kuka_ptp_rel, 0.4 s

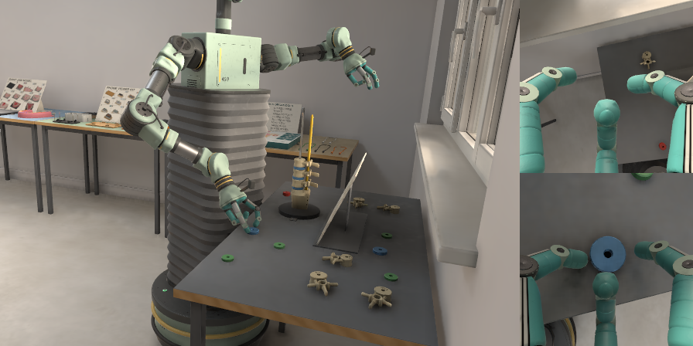R joints 43 47 -92 100 16 -54 -154, 499 -236 6, 63 11 -77, -9 -97 -21, 47, tips 0 -31 137, 37 22 146, 18 -11 95. L joints 120 75 -104 133 107 -114 -129, 448 409 437, 52 28 -81, 69 -70 20, 50, tips 0 34 139, 39 -23 147, 18 11 95. Torso joints 449. Base. Camera 1461 -1083 523, -71 66 -25, 67 74 5

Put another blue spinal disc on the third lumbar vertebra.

R: PTP_REL {A1 -0.16, A2 -0.44, A3 -0.07, A4 -0.97, A5 -0.42, A6 0.63, A7 0.01}
R: GRIP(47.4)
R: SET_thumb({thumb_x 0.0, thumb_y -0.7, thumb_z -1.5})
L: PTP_REL {A1 -0.06, A2 -0.08, A3 -0.01, A4 -0.11, A5 -0.06, A6 0.07, A7 -0.05}
L: GRIP(50.1)
